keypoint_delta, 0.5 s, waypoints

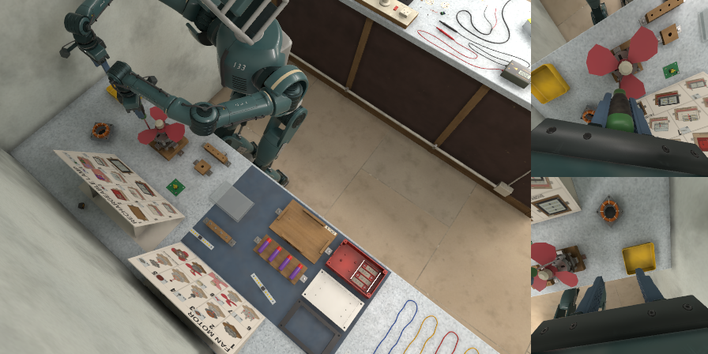R -604 1127 931, 0 100 -1, -76 0 65, 56. L -457 1168 769, 0 100 0, 17 -1 -99, 29. Base. Camera 1422, 0 92 40, 100 0 0

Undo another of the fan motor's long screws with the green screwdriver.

R500500500 L500508500491500527509500473 B500500500
